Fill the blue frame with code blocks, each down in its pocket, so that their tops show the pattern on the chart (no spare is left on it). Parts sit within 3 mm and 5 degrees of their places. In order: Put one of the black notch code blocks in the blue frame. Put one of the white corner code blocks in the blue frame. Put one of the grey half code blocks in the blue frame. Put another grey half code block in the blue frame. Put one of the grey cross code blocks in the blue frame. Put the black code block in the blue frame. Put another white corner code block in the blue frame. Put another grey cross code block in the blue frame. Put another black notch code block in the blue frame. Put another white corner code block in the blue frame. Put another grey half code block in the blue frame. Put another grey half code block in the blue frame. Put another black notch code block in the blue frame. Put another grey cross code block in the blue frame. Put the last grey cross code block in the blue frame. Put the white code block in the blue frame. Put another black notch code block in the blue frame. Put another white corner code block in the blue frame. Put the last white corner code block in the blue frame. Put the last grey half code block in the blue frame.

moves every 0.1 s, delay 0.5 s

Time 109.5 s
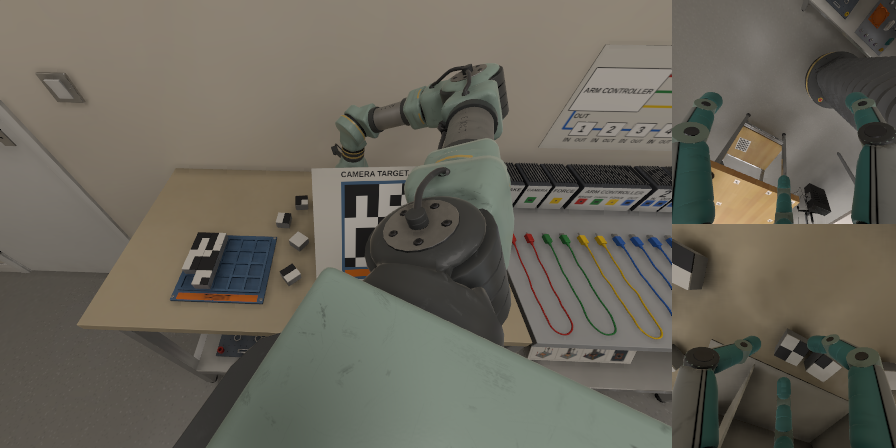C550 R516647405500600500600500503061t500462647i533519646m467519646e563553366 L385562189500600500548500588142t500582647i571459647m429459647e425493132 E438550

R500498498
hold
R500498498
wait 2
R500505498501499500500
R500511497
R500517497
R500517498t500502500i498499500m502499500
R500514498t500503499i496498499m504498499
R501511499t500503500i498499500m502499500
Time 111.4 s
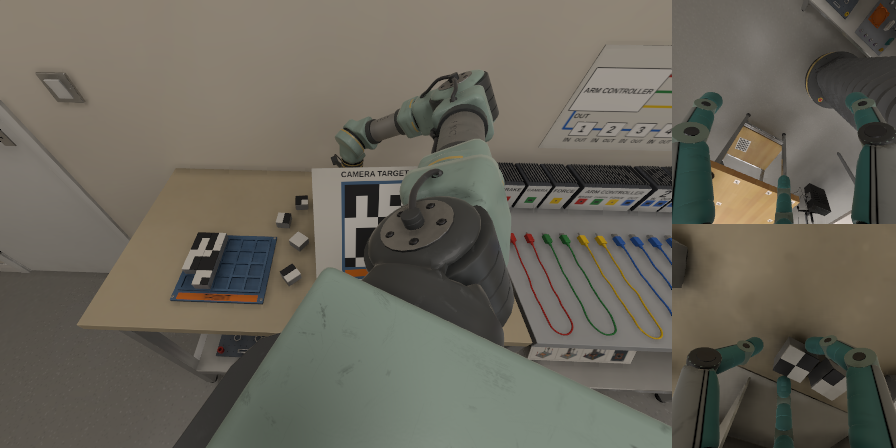C550 R516656404500600500600500503054t500465646i530518646m470517646e560556367 L385562189500600500548500588142t500582647i571459647m429459647e425493132 E438550

R501483499t500502499i495498498m505498498
R500474499m505498498
R501468499t500503499i493497498m507497498
R500468499
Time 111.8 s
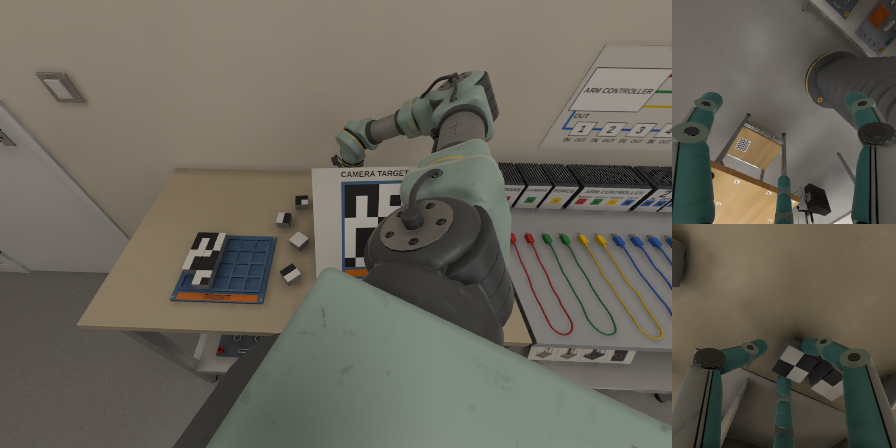C550 R516656404500600500600500503045t500470646i527515647m473515646e560556367 L385562189500600500548500588142t500582647i571459647m429459647e425493132 E438550

R501477498
hold
Rm506499499
hold
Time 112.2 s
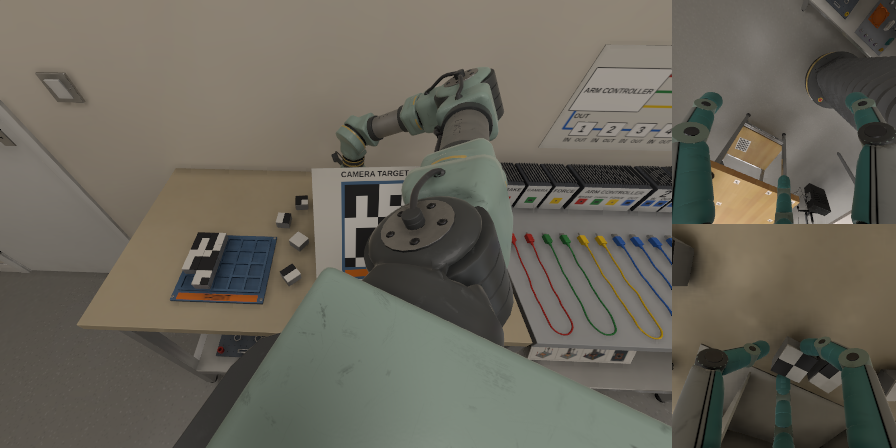C550 R516652404500600500600500504042t500473645i526514646m474514646e562554366 L385562189500600500548500588142t500582647i571459647m429459647e426493132 E438550

hold
R500498499
R498498498
R491497497
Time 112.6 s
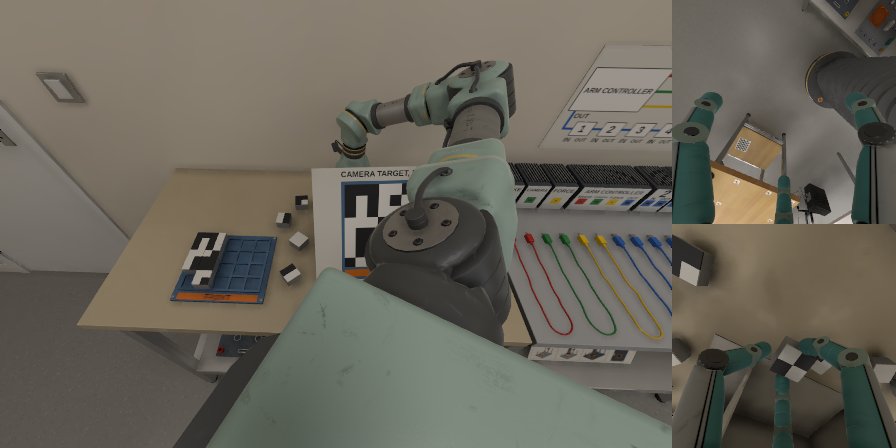C550 R516644404500600500600500503039t500475645i526513646m474513646e565551365 L385562189500600500548500588142t500582647i571459647m429459647e425493132 E438550

R481495495500501500500
R469493492
R458492489
R448492485500501500500
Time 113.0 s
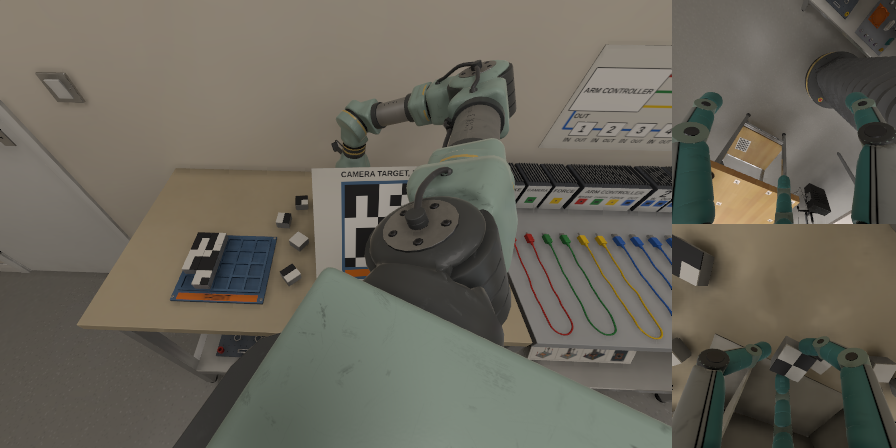C550 R516644404500600500600500503039t500475645i526513646m474513646e565551365 L385562189500600500548500588142t500582647i571459647m429459647e425493132 E438550

R440491482
R434491477500501500500
R430491472500501500500e451512511
R429492467500502500500
